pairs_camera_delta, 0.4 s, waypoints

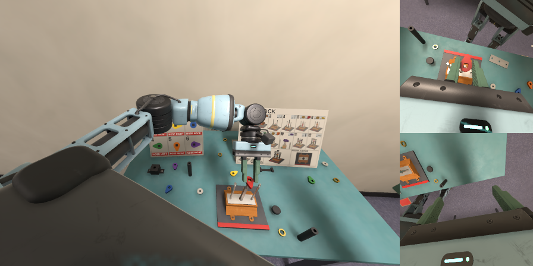R 503 126 288, -1 75 66, 100 4 -3, 109. L 166 150 441, -3 100 -3, -100 -3 4, 26. Base. Camera 598, 0 -76 -65

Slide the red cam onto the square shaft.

R: position x=+0 y=+0 z=-1 | L: position x=+1 y=+56 z=+49 rotation rx=+0.0 ry=-0.3 rz=-0.3 grip=-5 | base forward=+0 left=+0 turn_left=+0.0
